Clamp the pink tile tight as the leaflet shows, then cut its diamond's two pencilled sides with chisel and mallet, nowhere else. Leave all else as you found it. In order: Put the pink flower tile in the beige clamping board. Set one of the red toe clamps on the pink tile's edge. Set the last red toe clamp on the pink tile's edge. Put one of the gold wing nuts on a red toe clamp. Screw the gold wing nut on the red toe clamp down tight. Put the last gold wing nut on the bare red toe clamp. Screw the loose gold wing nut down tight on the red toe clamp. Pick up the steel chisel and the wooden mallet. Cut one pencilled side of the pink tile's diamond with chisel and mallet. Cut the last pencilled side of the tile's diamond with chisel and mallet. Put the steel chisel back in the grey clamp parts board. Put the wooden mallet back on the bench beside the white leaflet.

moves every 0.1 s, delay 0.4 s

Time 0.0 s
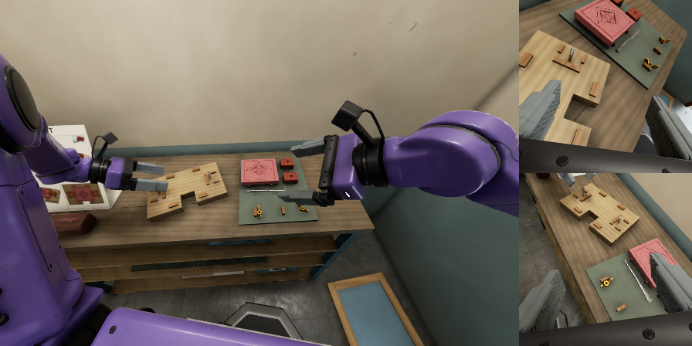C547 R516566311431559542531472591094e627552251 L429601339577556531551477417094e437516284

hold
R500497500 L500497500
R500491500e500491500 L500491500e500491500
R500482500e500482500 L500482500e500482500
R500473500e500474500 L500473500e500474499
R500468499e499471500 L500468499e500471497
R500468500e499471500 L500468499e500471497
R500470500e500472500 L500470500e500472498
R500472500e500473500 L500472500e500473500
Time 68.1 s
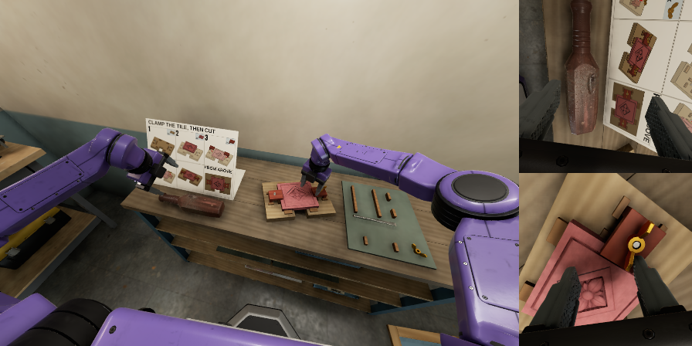C547 R553646363500600500576500435058e591565293 L421615349504592539533462586094e369576261

R530500504
R526500490
R521500480
R508500473
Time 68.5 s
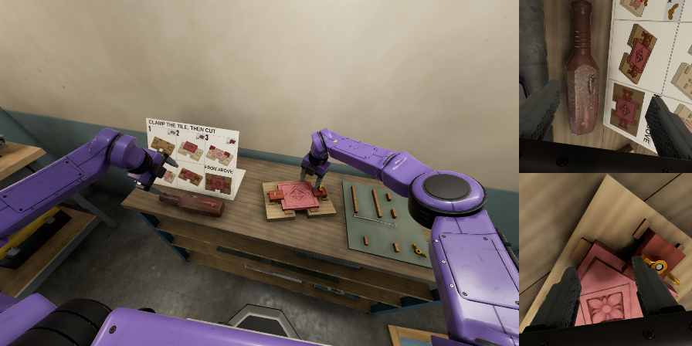C547 R556646371500600499576500435057e585569296 L421615349504592539533462586094e370576261

R498500471500500500477
R496500475
R501500481499500500462
R502500489
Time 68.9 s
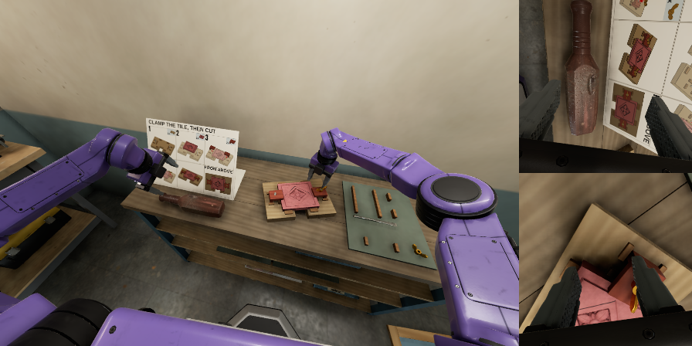C547 R564646370499600500576501435057e590569293 L421615349504592539533462586094e370576261

R501501494
hold
R501501499500500500500
hold
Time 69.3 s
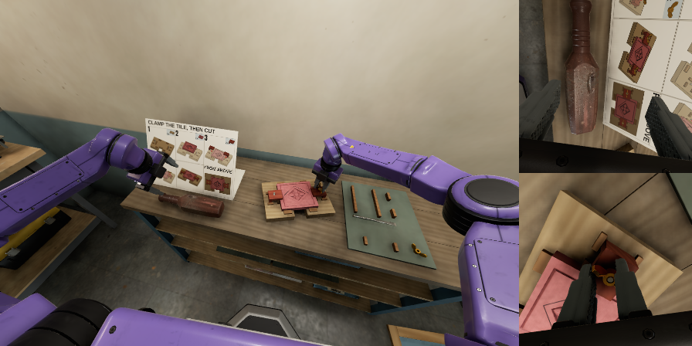C547 R565646362500600500576501435020e597566290 L421615349504592539533462586094e369576261

R501500500500500500480
hold
hold
hold
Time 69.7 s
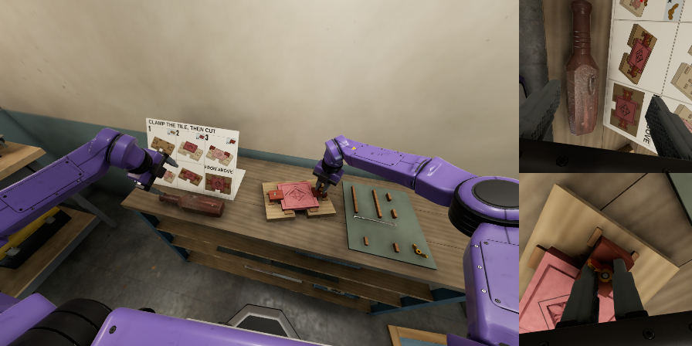C547 R565647361500600500576500435020e599565288 L421615349504592539533462586094e370576261

R501500500500503500500
R501500500500519500500e498497501
R501500500500539500500
R501500500500554500500
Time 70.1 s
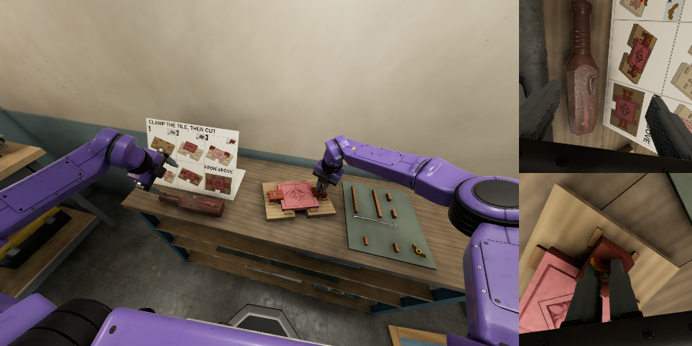C547 R565647361500600500576500435014e599565289 L421615349504592539533462586094e370576261

R501500500500561500500
R501500500500562500500
R501500500500562500500
R501500500499561500500
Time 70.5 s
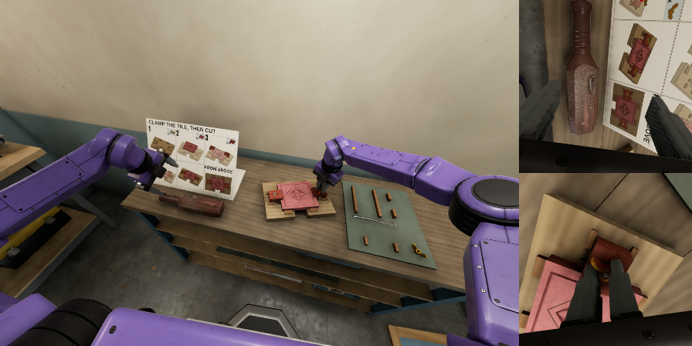C547 R565647361500600500559500419014e599565289 L421615349504592539533462586094e370576261

R501500500499558500500
R501500500500543500500
hold
R501500500500514501500
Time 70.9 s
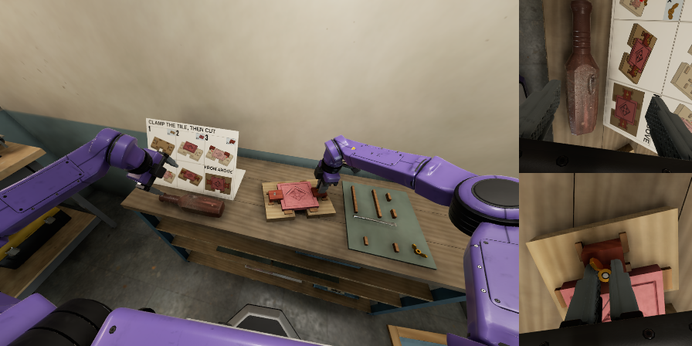C547 R565647361500600500497500400014e599565289 L421615349504592539533462586094e370576261

hold
hold
R500500500500505500500
hold
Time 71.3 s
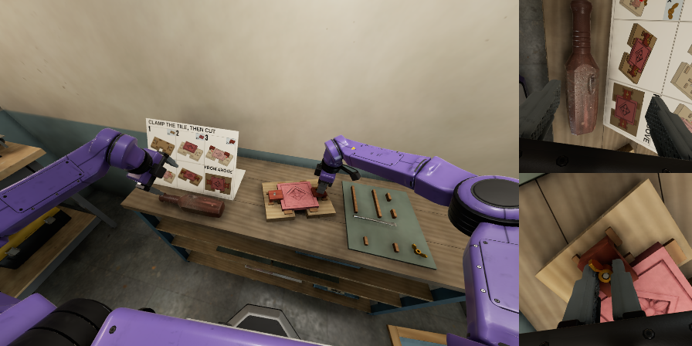C547 R565647361500600500459500409017e599565289 L421615349504592539533462586094e370576261

R500500500500502500510
R500500500500497500500
R500498500500492500500
R500496500500490500500
R500489500500492500500
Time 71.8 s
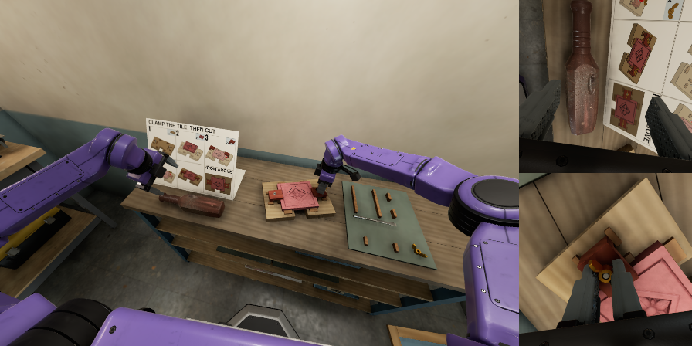C547 R565647361500600500457500410018e599565289 L421615349504592539533462586094e370576261

R500478500
R503468497500495500500
R510463492500491500500
R520469484500483500500
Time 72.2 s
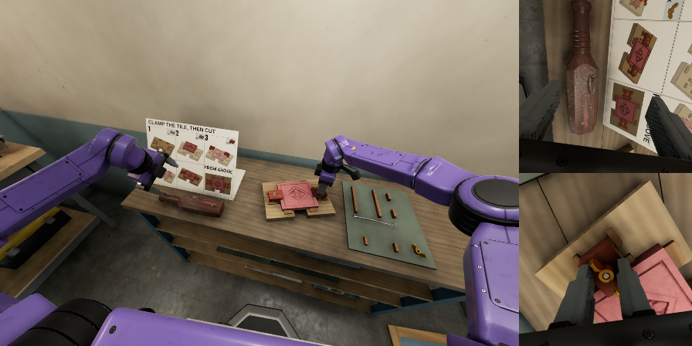C547 R565646361500600500463500407028e599565289 L421615349504592539533462586094e370576261

R531480475500474500500
R540491468500467500500
R544497464500463500500
R546499463500461500500
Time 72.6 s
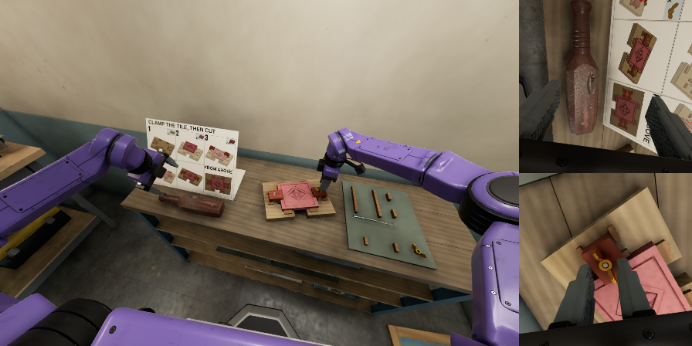C547 R566638360500600500469500405028e600560287 L421615349504592539533462586094e370576261

R546500462499460500500
R546501462499459500500
R546502462499459500500
R546503462499459500500
